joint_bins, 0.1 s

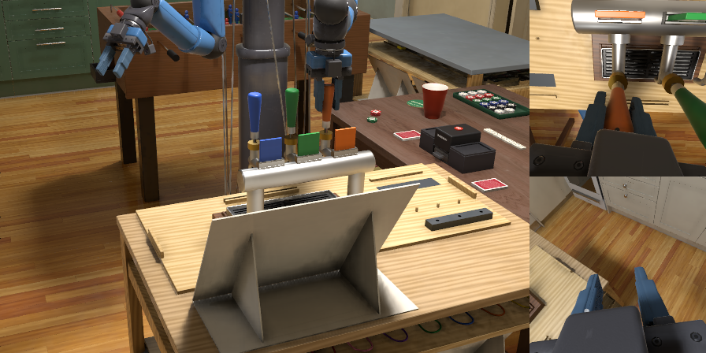R joints 44 -12 139 7 -78 -7, 392 -478 343, 63 -44 -64, -58 -82 0, 42. L joints -19 48 62 0 -109 22, 653 21 314, 0 0 -100, 5 -100 0, 29. Torso joints 840. Base. Camera 2181 -390 838, -90 16 -41, 17 99 1

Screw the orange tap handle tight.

128 128 128 128 128 128 113 128 128 128 128 128 87 59 128 128 128 128
